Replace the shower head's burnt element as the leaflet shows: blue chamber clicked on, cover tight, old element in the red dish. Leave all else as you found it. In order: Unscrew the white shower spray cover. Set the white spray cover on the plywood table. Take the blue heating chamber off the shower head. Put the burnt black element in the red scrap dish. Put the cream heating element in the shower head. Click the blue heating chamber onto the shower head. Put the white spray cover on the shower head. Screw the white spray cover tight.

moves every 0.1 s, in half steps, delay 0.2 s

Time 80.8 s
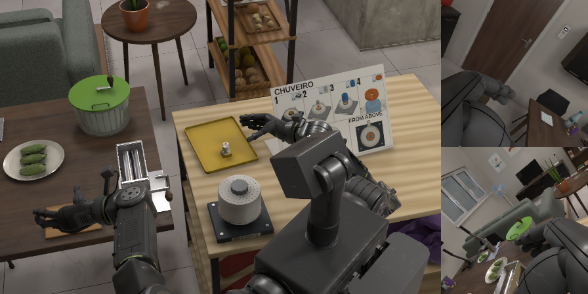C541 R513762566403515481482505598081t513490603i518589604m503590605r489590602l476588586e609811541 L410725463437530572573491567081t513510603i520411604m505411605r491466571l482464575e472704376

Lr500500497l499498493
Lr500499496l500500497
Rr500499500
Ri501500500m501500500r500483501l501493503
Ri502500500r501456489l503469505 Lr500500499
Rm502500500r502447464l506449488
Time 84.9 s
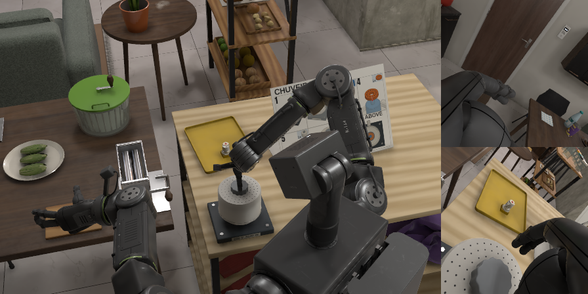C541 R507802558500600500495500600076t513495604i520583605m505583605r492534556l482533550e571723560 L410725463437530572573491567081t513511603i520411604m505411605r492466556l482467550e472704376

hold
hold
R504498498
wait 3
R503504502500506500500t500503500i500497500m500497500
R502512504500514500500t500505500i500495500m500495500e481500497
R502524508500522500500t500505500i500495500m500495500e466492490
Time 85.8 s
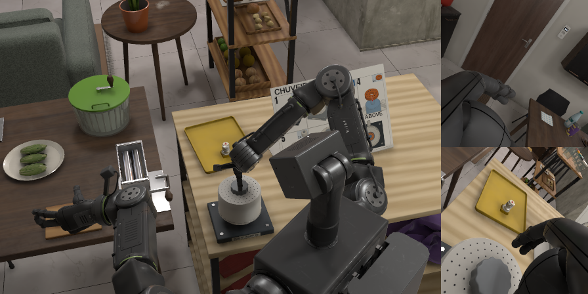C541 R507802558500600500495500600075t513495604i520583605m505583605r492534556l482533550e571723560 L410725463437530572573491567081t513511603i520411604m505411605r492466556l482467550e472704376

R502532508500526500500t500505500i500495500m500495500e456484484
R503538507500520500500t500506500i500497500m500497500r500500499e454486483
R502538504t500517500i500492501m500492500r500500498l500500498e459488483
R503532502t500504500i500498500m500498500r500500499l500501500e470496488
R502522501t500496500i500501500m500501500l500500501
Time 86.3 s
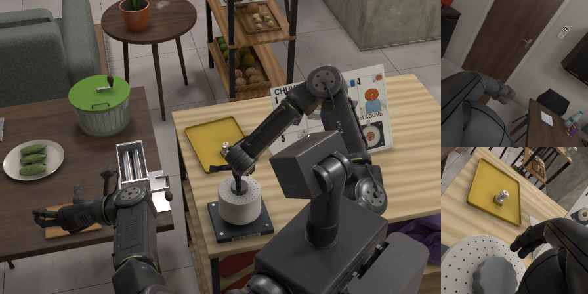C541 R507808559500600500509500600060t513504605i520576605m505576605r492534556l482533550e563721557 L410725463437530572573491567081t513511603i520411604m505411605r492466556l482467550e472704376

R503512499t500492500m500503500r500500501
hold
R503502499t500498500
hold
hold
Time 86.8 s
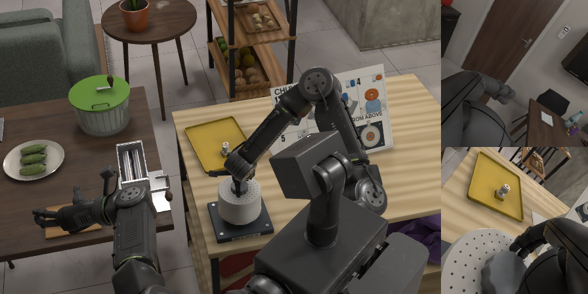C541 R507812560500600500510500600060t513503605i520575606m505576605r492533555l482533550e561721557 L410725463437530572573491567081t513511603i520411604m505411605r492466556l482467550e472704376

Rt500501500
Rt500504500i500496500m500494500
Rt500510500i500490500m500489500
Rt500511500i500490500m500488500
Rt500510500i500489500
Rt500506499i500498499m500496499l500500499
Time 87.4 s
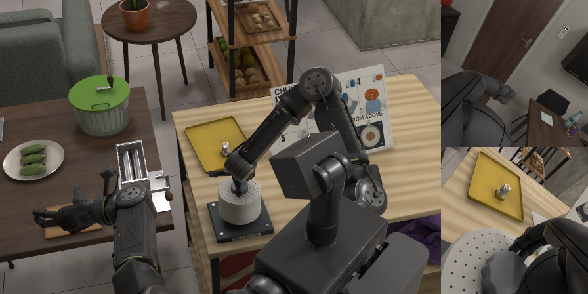C541 R507812560500600500510500600047t513509605i520568606m505568606r492534555l482533550e561721557 L410725463437530572573491567081t513511603i520411604m505411605r492466556l482467550e472704376

R501498498502498501500t501524495i499490498m500489496r500500498l500500498
Rt503539488i498482496m499481493l501500498
Rt504543485i498479495m499479492r500500497l501500498
R501498498500492500500t504544484i498476495m499476492l501501498
R503498499500482500500t504543483i498476494r500500498
R503498499500468500500r500500498l500500498
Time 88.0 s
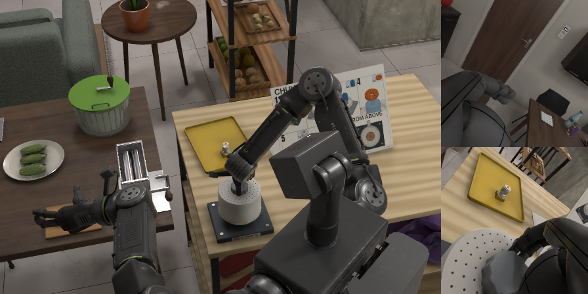C541 R507812560500600500509500600044t513511605i519567605m505567605r492533553l483533548e561721557 L410725463437530572573491567081t513511603i520411604m505411605r492466556l482467550e472704376

R503498499500458500500t504543483r500500498l500500498
R501498498500448500500
R500498500500438500500t499542484r500500498l500500498
R498498499500426500500t495541485m502480493r500500498e579532529
R498498496500412500500t491540486i501477495r500501498l500501498e607566540
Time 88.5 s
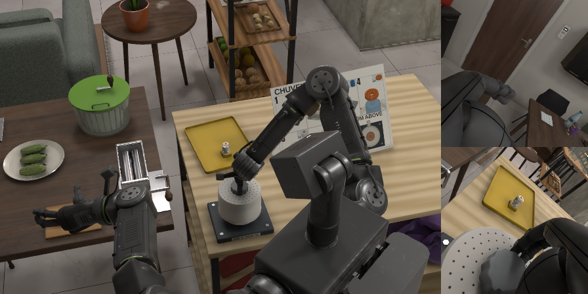C541 R508812560500600500483500599042t521511604i517568605m502564605r492533550l482533545e568721559 L410725463437530572573491567081t513511603i520411604m505411605r492466556l482467550e472704376

R496498495500396500500t487539486m503483494e634596543
R497498493501380503500t486538487i501478495e646612532
R499498494501370503500t488537488i500479496r499501499l500501499e632610516
R504498498501368503500t497536488i499480496e607596504
R506498502499370502500t503535489i498482496e568566498
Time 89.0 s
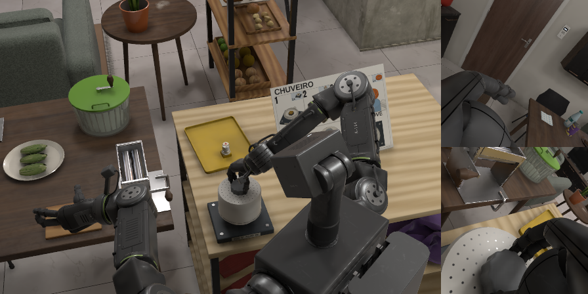C541 R507812559501600500424501565043t509511604i520567605m505567605r492534548l482534543e593738566 L410725464438530572573491567081t513511603i520411604m505411605r492466556l482467550e472704376

R504498505499376502500t507534490r500501499e535556501
R504498505499378502500t507533491i498483497
R502498504499376502500
R502498501499370502500t504535489i498482496r500501500
R502498501497366501500t504536489i497480496m499478493
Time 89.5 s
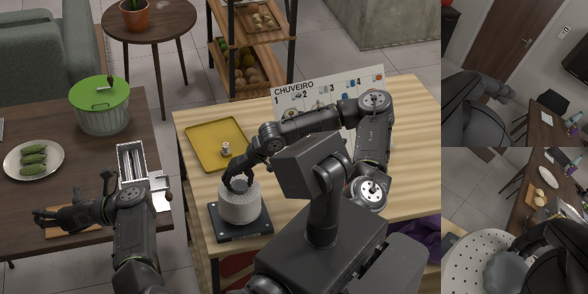C541 R507812559502600501402502478043t509511604i521567605m505568605r492536547l482535542e600750567 L410725463437530572573491567081t513511603i520411604m505411605r492466556l482467550e472704376

R502498501497364501500t504538488i497479496m499477493e405510515
R502498501497364501500t504539486i497478495m499476492
R501498498497368501500t504540486m500476492e384488504
R501498498498390499500i498477495e389462495
R501498498499418497500e404436486
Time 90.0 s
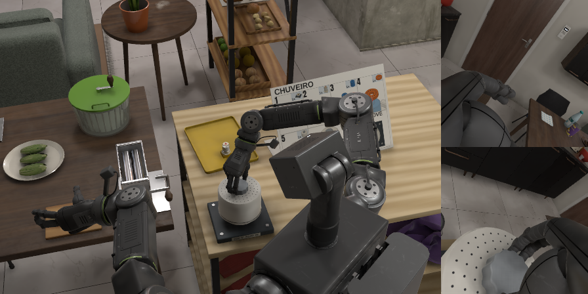C541 R508811560500600501463501407043t511512604i520567605m505567605r492536547l482535542e582752569 L410725463437530572573491567081t513511603i520411604m505411605r492466556l482467550e472704376

R503498499501452498500
Re466466490
Rt505539487i497479495m499478492
Rt505538488m499478493
Rt505537488i497480495m499479493
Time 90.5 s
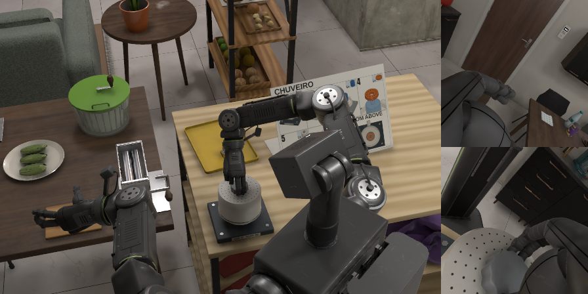C541 R507811559500600500508500400043t511511604i521567605m506567605r492536547l482535542e570743567 L410725463437530572573491567081t513511603i520411604m505411605r492466556l482467550e472704376

Rt505535490i497481496m499480494
Rt502518497i499491499m500490498
Rt500499500i501500500m501500500
Ri501501500m500501500
R502498501500502500500t500499500i500502500m500501500
R502498501500516500500t500499500i500502500m500502500
R503498499500538500500t500497500i500503500m500503500
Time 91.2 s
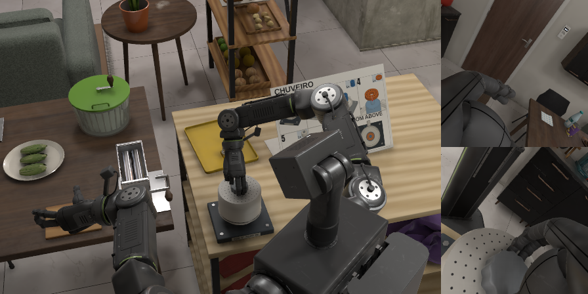C541 R507811559500600500508500400048t511508604i521569605m506569606r492536547l482535542e570743567 L410725463437530572573491567081t513511603i520411604m505411605r492466556l482467550e472704376

R503500499500568500500t501492500i499508500m500508500r500500501l500499501e562510507
R503500499500596500500t501495500i499506500r500498505l500498504e592532509
R503500499499614502500t501498500i499502500m500503500r500499504l500499503
R503498499501624503500t501501500m500498500r500498506l501499505
R501496498501626503500r500499504e596512490
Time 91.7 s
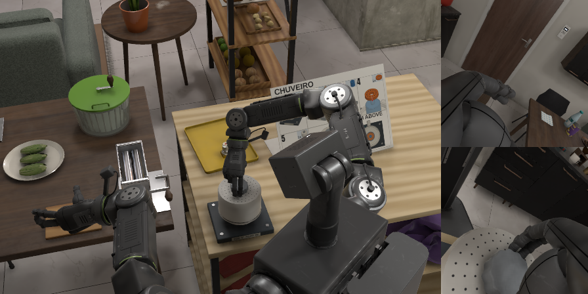C541 R507811560501600501468501405061t512503605i520576606m506577606r492535550l482534545e583747569 L410725463438530572573491567081t513511603i520411604m505411605r492466556l482467550e472704376

R500496496499626502500t501501500i500499500r500499504l501499503e589514488
R500496496498624503500t500501500e572520487
R500496496500624504500l500500501
R500498496500624504500l500500501
R499496494501626506500
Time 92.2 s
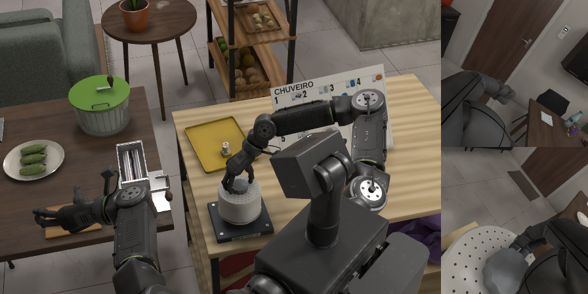C541 R508812560502600500405502468058t513504605i520574606m506574606r492534555l482533549e601749566 L410725463437530572573491567081t513511603i520411604m505411605r492466556l482467550e472704376

R498496496502626504500
R497496498502626504500
R497496501502626504500
R498496499503626502500e393470512
R498498499502626501500e367432500
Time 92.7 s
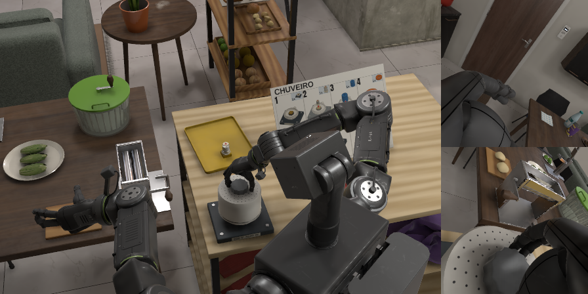C541 R508812559501600499417501555058t512504605i520574606m506574606r492534556l482533550e596749567 L410725463437530572573491567081t513511603i520411604m505411605r492466556l482467550e472704376

R499498497503626499500e340388476
R502496501504614498500e349378458
R503494502505594496500e375398451
R505494503504564498500e417434459
hold
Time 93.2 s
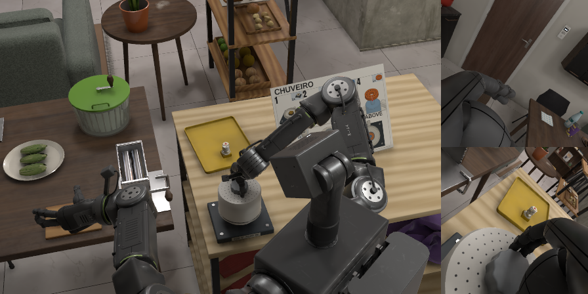C541 R507812559499600499489501599058t512504605i520574606m506574606r492534556l482533550e569730563 L410725463437530572573491568081t513511603i520411604m505411605r492466556l482467550e472704376

R504498500
hold
hold
hold
Rt500503500i500497500m500497500
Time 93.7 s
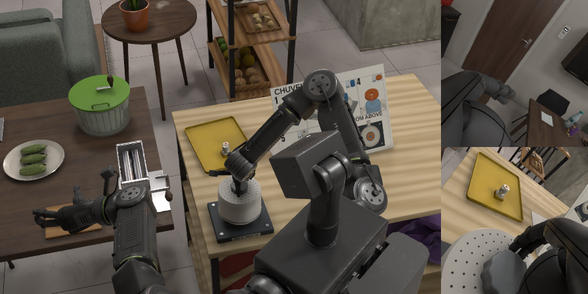C541 R507811560499600500510500599058t512504605i520574606m506574606r492534556l482533550e564726560 L410725463437530572573491567081t513511603i520411604m505411605r492466556l482467550e472704376

Rt500509500i500492500m500491500e493490493
Rt500512500i500489500m500488500
R503498499500494500500t500511500i500489500m500489500e491480487
R501498498500476500500t501510499i499497499m499496498r500500499e509484494
R501498498500450500500t502527494i498489498m499488496r500500498l500500498
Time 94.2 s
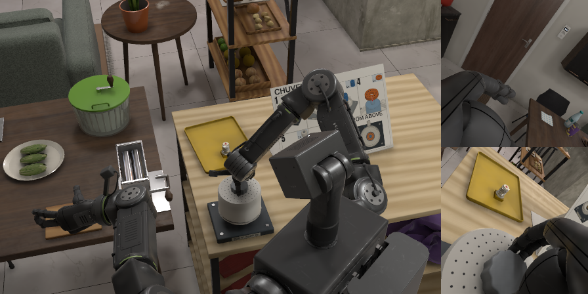C541 R507811560500600500510500599046t512509605i521568606m506568606r492534556l482533550e563724559 L410725463437530572573491567081t513511603i520411604m505411605r492466556l482467550e472704376

R501498498500420500500t503542486i498481496m499481493r500500497e574516521
R501498498500396500500t503542485i498479496m500480493l501500498e616556541
R503498499500380500500t503544482i498476494m500476491r500500498l501501498e646592546
R503498499500376500500r500500498e654614537
R503498499501374503500t503543483r500500498l500500498e643618518
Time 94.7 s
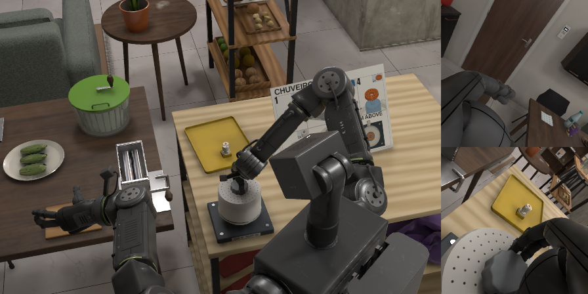C541 R507811559501600500463501593043t513512605i520568605m504567605r492534553l482533548e579730564 L410725463438530572573491567081t513511603i520411604m505411605r492466556l482467550e472704376

R503498499501374503500r500500498l500500498e619606503
R503498499501374503500e589580495
R502498501501376503500t502540485i499477495m501478493r500500498l500500498
R502498501501376503500t502539486i499478495r500501498l500501498
R502498501499376502500t501538486m502479493
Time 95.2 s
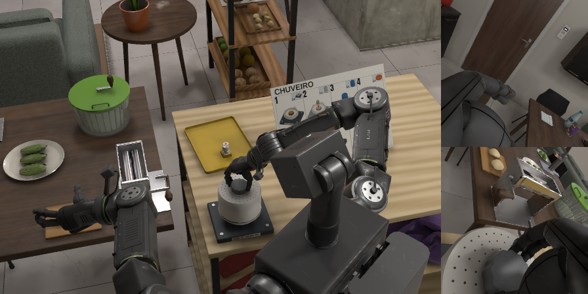C541 R508811559502600500404501526043t513512605i520568605m503567605r492534550l482533545e602749566 L410725463437530572573491567081t513511603i520411604m505411605r492466556l482467550e472704376

R500498500499374502500t501537487i498479495r500501499
R500498500497374501500i497479496m500479494r500501499l500501499
R501498498497374501500t501536488i497480496m499480494
R501498498496374500500e405506515
R501498498496372500500r499501499e394498510
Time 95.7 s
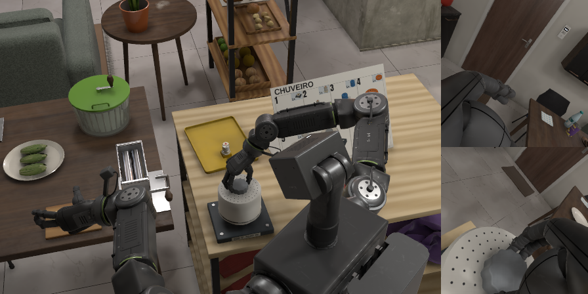C541 R508811560501600502420502440043t513512605i521568605m505568605r492535548l482535543e595752568 L410725463437530572573491567081t513511603i520411604m505411605r492466556l482467550e472704376

R501498498497376498500i498479496m500479494e386482503
R500498496498394499500m500479493e392460495
R499498497499418497500e403436485
R501498498501450498500
Re462464490
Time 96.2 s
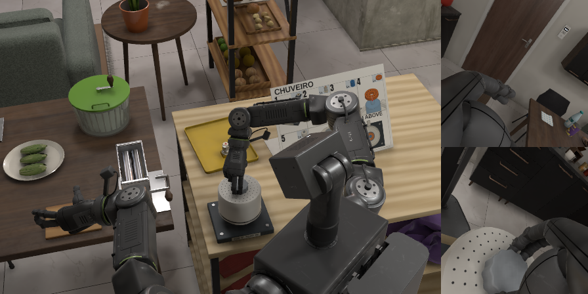C541 R507811560499600500493500400043t512512605i521568605m505568605r491536547l482535542e575747568 L410725463437530572573491567081t513511603i520411604m505411605r492466556l482467550e472704376

hold
hold
hold
hold
Rt500520497i498490499m500489498
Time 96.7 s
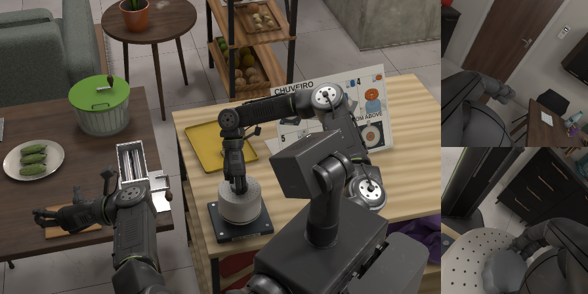C541 R507811560500600500509500400043t512512605i521567605m505568605r491536547l482535542e570743567 L410725463437530572573491567081t513511603i520411604m505411605r492466556l482467550e472704376

Rt500501500i500500501m500499500
R503498499500502500500t500499500i500501500m500501500
R503500499500506500500t500499500i500501500m500502500
R503500499500524500500t500499500i500502500m500502500
R501500498500548500500t500498500i500502500m500502500
R501498498500580500500t501491499i500508500m500507500r500500502l500499503e573522509
R503498499500604500500t500493499i499507499r500499503e602538508
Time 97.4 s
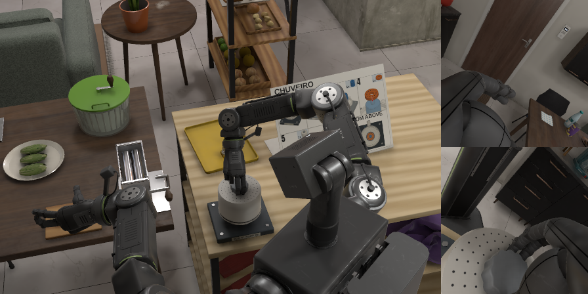C541 R507811560500600501501501400049t512509605i521570606m505571606r491536547l482535542e573743568 L410725463437530572573491567081t513511603i520411604m505411605r492466556l482467550e472704376

R503498499499620502500t500497500i499504500m500503500r500498506l500498505
R503498499499626502500i499499499m500499499l500500503
R502498497500626504500t500502500i500497500r500500503l500500503e593512488
R502496497500626504500r500500502e585514486
R500496496500624504500e568516486
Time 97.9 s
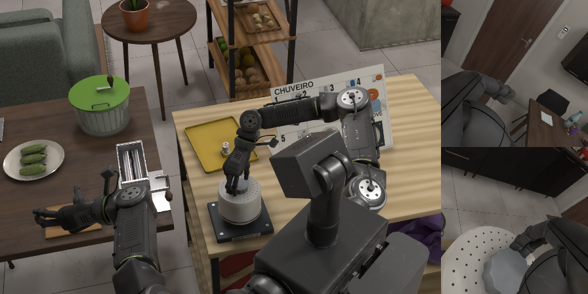C541 R508811560502600501430502428060t512503604i520576605m505575605r491534553l481534547e593747568 L410725464437530572573491567081t513511603i520411604m505411605r492466556l482467550e472704376

R500496496500624504500r500500502l501500501e547518490
R500496496500624504500
R498496496500626504500
R497494498502626504500l500499501
R497496498502626504500
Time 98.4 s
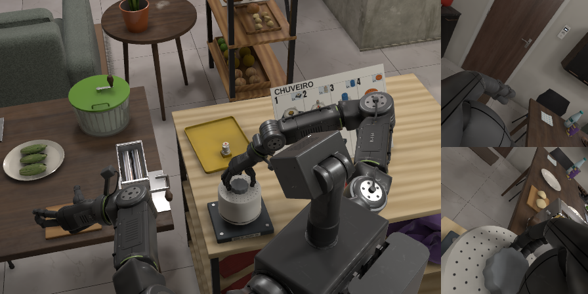C541 R508811560502600500401502511057t512504604i520574605m505575605r491534555l482534549e603750566 L410725463437530572573491567081t513511603i520411604m505411605r492466556l482467550e472704376

R497496501503628502500e411480517
R498498499502626501500e382458510
R499498497503626499500e353402492
R500498500503622499500e337370465
R502494504506606499500e356372451
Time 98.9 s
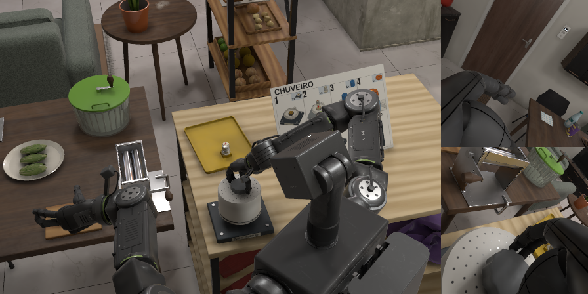C541 R507811559500600498448502586057t512504604i520574605m505575605r491534555l482533550e585744568 L410725463437530572573491567081t513511603i520411604m505411605r492466556l482467550e472704376

R504492505507584497500e391406452
R505492503504552498500e434446465
Re467476481
hold
hold
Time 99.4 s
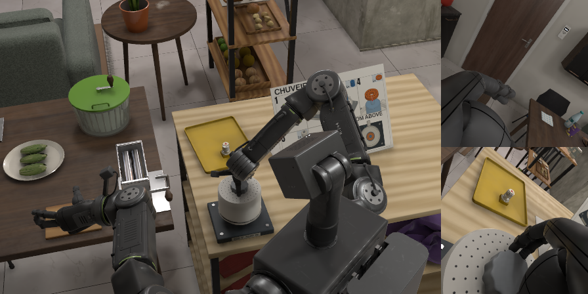C541 R507811559499600500509500600057t512504604i520574605m505575605r491534555l482533550e564726560 L409725463437530572573491567081t513511603i520411604m505411605r492466556l482467550e472704376

hold
R501500498
hold
hold
R503500499
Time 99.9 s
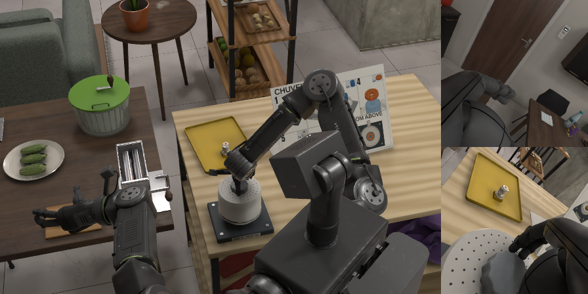C541 R507811560500600500511500599057t512504604i520574605m505575605r491534555l482533550e564726560 L410725463437530572573491567081t513511603i520411604m505411605r492466556l482467550e472704376

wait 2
R501500498t500507500i500494500m501494500
Rt500513500i500489500m501489500e493490493
R501500498500498500500t500513500i500488500m500488500
R503498499500494500500t500504500i499499500m499500500e493482488
R503498499500474500500t502520497i499493499m499493498r500500498l501500498e510484495
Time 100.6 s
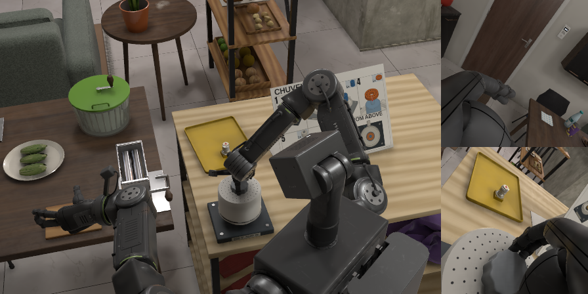C541 R507811560500600500510500599046t512509604i521568606m506568605r491534555l482533550e563725559 L410725463437530572573491567081t513511603i520411604m505411605r492466556l482467550e472704376

R503500499500450500500t503536490i498484497m500485496
R503500499500420500500t503543484i498479495m500480494r500500498e574514521
R503498499500396500500r500500498l501500498e617554539
R503498499500382500500t503544482i498476494m500478493r500500498e646594546
R503498499500376500500r500500498l501500498e656618538
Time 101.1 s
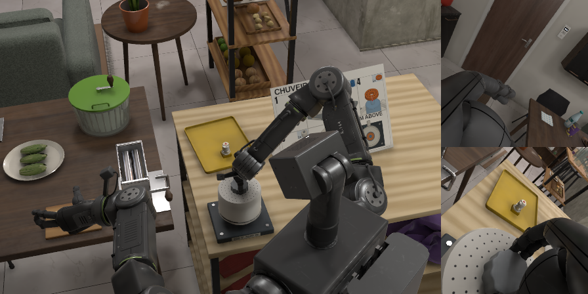C541 R507811559500600500471500596043t514512604i520568605m505568605r491534553l482533548e573725562 L410725463438530572573491567081t513511603i520411604m505411605r492466556l482467550e472704376

R503498499501374503500r500500498l500500498e645618519
R503498499501374503500e621604504
R502498501501374503500t503543483r500500498l500500498e586580496
R502500501501374503500
R502500501501374503500t502542484r500501498l500501498
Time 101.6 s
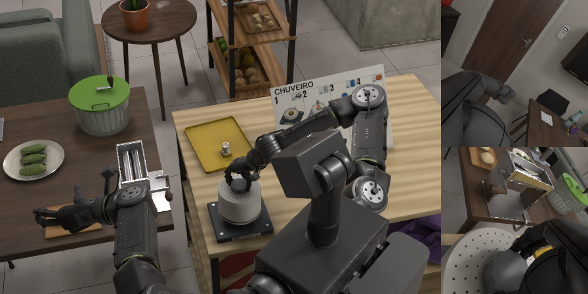C541 R508811559502600500407502535043t513512605i520568605m505568605r492534550l482533545e600747566 L410725464438530572573491567081t513511603i520411604m505411605r492466556l482467550e472704376

R502500501499376502500t502541484i498477495m500479494r500501498
R501498503499376502500
R500500500497374501500t502540485r500501499l500501499
R500500500496372502500
R500500500497372501500e405508515
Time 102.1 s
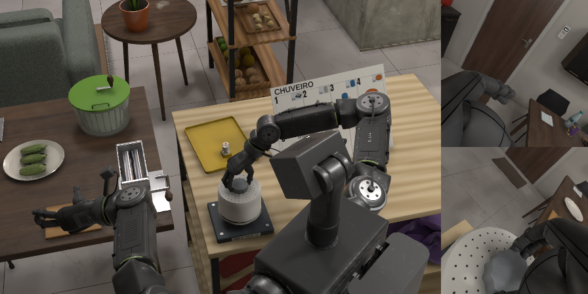C541 R508810560501600502415502448043t513512605i520568605m505568605r492535548l482534543e598751567 L410725463437530572573491567081t513511603i520411604m505411605r492466556l482467550e472704376

R500498500497372501500e394498510
R499500497498376499500e386484503
R499500497498394499500e394460494
R499500497498418499500e405434485
R501498498501452498500
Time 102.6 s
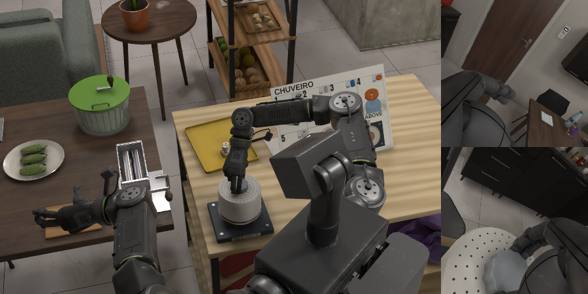C541 R508810560499600500487500401043t513512605i520568605m505568605r492535548l482535543e578750569 L410725463437530572573491567081t513511603i520411604m505411605r492466556l482467550e472704376

R501498498501476498500t501540485i499478495m500480494r500501499l500501500
hold
hold
Rt501539486i498479496
hold
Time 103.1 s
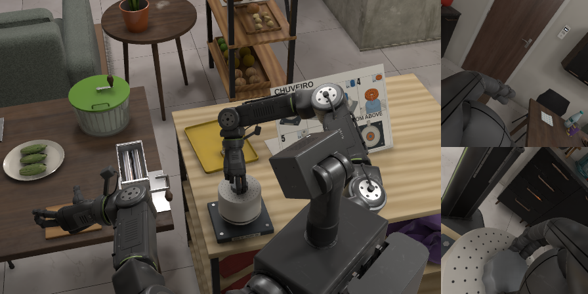C541 R508810560500600500509500400043t512512604i521567605m506568605r492536547l482535542e570743567 L410725463437530572573491567081t513511603i520411604m505411605r492466556l482467550e472704376

hold
hold
R499498497t503538487i497481496m499481495
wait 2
Rt501520496i499490499m499490498
R499498497500502500500t500499500i501500500m500499500
Ri500501500m500501500
R501498498500506500500t500499500i500502500m500502500
R500498500500524500500t500499500i500502500m500502500e514492500
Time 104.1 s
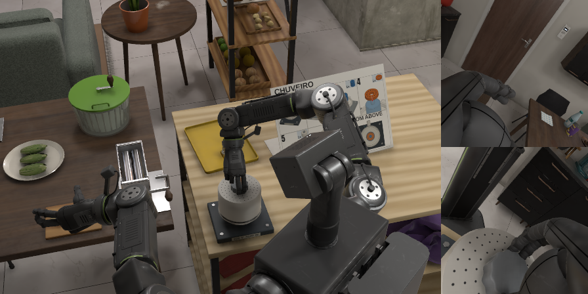C541 R507810560500600500508500400046t511510604i522568605m506569605r492536547l481535542e570743567 L410725463437530572573491567081t513511603i520411604m505411605r492466556l482467550e472704376

R501500498500550500500t500499500i500503500m500502500e540502504
R501500498500582500500t500492499i499507500m500508500r500499503l500499503e577524509
R504500498499608502500t501494500i499507500m500506500e606536509
R504498500501624503500t501497500i499503500m500503500r500498506l501498505
R504496500501630503500i499499500m499498500r500500503l500499502e609520493
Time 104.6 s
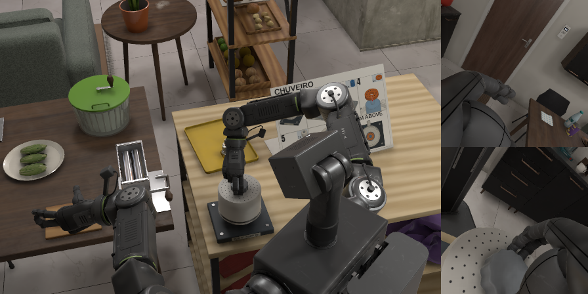C541 R507810559501600501477501403057t511505604i521574606m506575605r492536548l481535544e581745568 L410725463437530572573491567081t513511603i520411604m505411605r492466556l482467550e472704376

R501496498501630503500r500500503l501498503e600518488
R500496496498630503500t500501500r500500502
R500496496500626504500m500499500l501499502e564504486
R500496496500624504500r500500502e541516491
R500498496501624503500r500500501
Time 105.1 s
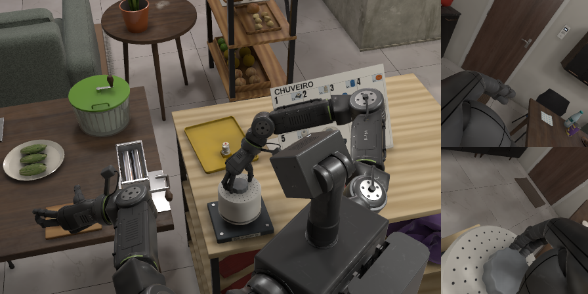C541 R508811560502600501408502462058t512504604i520575606m505575605r492535554l482532549e600748566 L410725463437530572573491567081t513511603i520411604m505411605r492466556l482467550e472704376

R499496497501626503500l500501501
R497496501502630504500r500499501
R496496500504632505500e426488515
R496496500504632505500e400470515
R497496498503630502500e374434505
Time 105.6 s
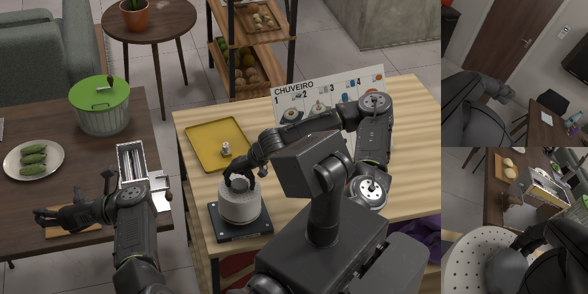C541 R508811559502600499413502550058t512504604i520575606m505574605r492534555l482533550e598750567 L410725463437530572573491567081t513511603i520411604m505411605r492466556l482467550e472703376

R500496500503614499500e367410489
R502498501504590498500e382402477
R503496502506558499500e422424477
hold
hold
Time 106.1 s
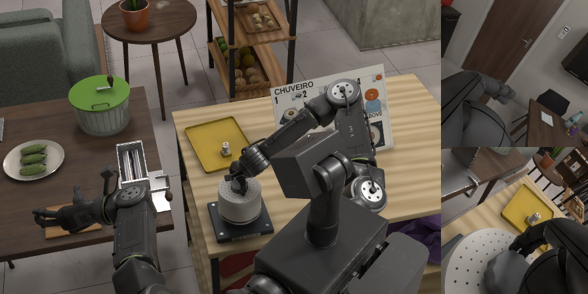C541 R507811559499600499477501597058t512504604i520575606m505574605r492534556l482533550e575734566 L410725463437530572573491567081t513511603i520411604m505411605r492466556l482467550e472704376

hold
hold
hold
hold
Rt500502500i500499500m500498500
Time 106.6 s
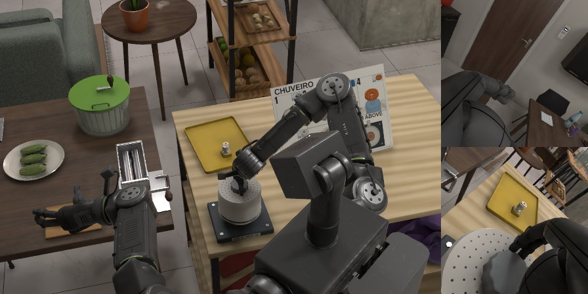C541 R507810560500600500485500599058t512504604i520575606m505574605r492534556l482533550e573732565 L410725463437530572573491567081t513511603i520411604m505411605r492466556l482467550e472704376

Rt500508500i500494500m500493500e493488496
Rt500513500i500489500m500488500
R501498498500494500500t500512500i500489500m500488500e495480492
R501498498500474500500t501507500i500499500m500497499e517488496
R502498497500450500500t502524496i499492499m500490497r500500498l500500498e546506506
R502498497498416499500t503540487i498483496m500482493e592544519
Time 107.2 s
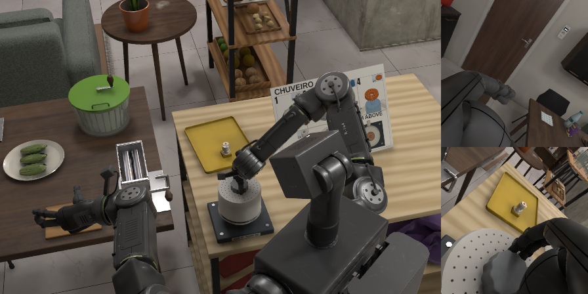C541 R507810560500600501483499599046t512509605i520568606m505568606r492534556l482533550e573730564 L410725463437530572573491567081t513511603i520411604m505411605r492466556l482467550e472704376

R501498498498388499500t503543484i498479496m500479493r500500497e630584524
R501498498500370500500t503544483i498477495m500476492l501500498e644608516
R503498499501366503500r500500498e629602502
R504498500501366503500r500500498l501500498
R502500501501368503500r500500498l500500498
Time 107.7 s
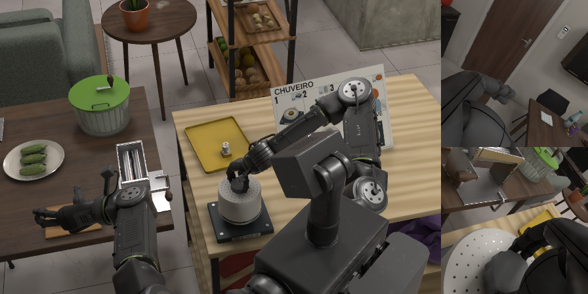C541 R507810559501600499424501565043t513512605i520568605m504568605r492534553l483533547e596745567 L410725464438530572573491567081t513511603i520411604m505411605r492466556l482467550e472704376

R501498503501370503500t504542483r500500498
R501498503499374502500t503540484i498479495m500477492r500500498l500500498e487522506
R499498502499372502500t503539486m500477493r500500498
R500498500497368501500t501539486i497479496m500478493l500501498
R498498499497364501500t500538486i497479496r499501499
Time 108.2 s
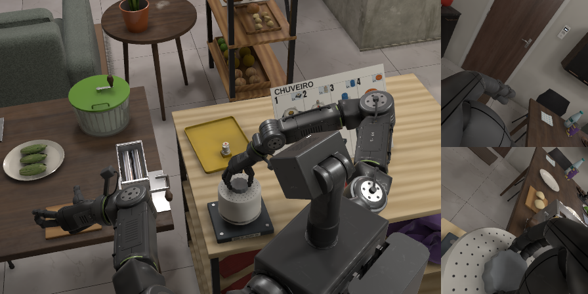C541 R508810560502600501403502476043t515512605i521568605m505568605r492533550l482533545e601751567 L410725463437530572573491567081t513511603i520411604m505411605r492466556l482467550e472704376

R499498497497362501500e398504515
R499498497497378501500l500501499
R499496497497404501500
R499494497498438499500t500539486r500501499e440494502
R500492496499466497500
